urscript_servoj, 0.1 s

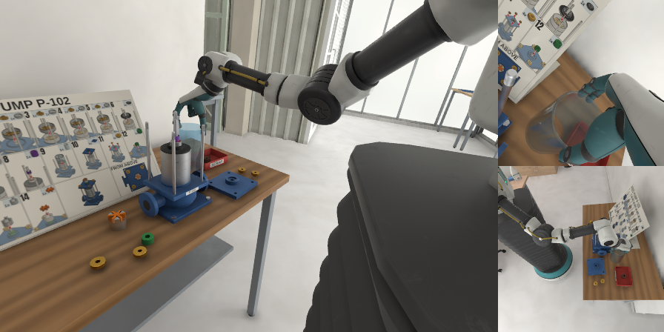R joints 31 38 63 36 -61 -6, 545 -560 169, 0 0 -100, 98 -20 0, 81, tips 15 0 125, 24 95 126, 6 95 126, -10 42 57, -22 41 51. Torso joints 426. Base. Camera 211 210 435, 16 -90 -42, -97 -22 10
servoj([0.5409, 0.6711, 1.0952, 0.6303, -1.0707, -0.1033])
rq_move(41)
set_thumb([0.015, 0.000, 0.125])
set_index([0.024, 0.095, 0.126])
set_middle([0.006, 0.095, 0.126])
set_ring([-0.010, 0.042, 0.057])
set_little([-0.022, 0.041, 0.051])
set_torso([0.426])
set_base([0.000, 0.000, 0.0000])

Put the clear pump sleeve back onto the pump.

servoj([0.5390, 0.6757, 1.1069, 0.6320, -1.0791, -0.0973])
rq_move(80)
set_thumb([0.015, 0.012, 0.126])
set_index([0.024, 0.089, 0.127])
set_middle([0.006, 0.089, 0.126])
set_ring([-0.011, 0.042, 0.057])
set_little([-0.021, 0.041, 0.051])
set_base([0.000, 0.000, 0.0001])
